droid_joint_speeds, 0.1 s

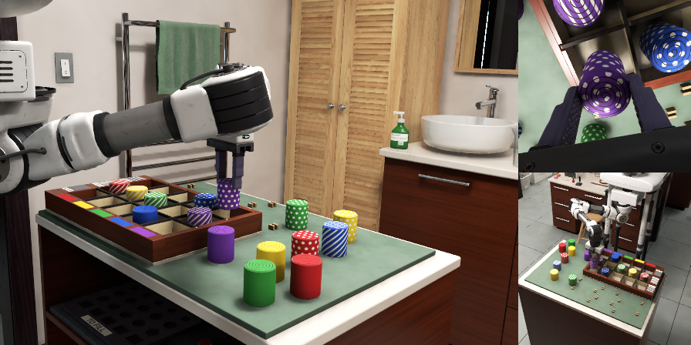R joints 56 105 -83 110 107 -91 60, 697 8 134, 0 0 -100, 9 100 0, 47. Torso joints 621. Base. Camera -63 -834 405, 70 69 -22, 71 -71 3

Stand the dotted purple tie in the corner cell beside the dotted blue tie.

[-0.01, -0.11, -0.12, 0.06, -0.14, 0.09, 0.03, 0.59, 0.000, 0.000, 0.000, 0.00]
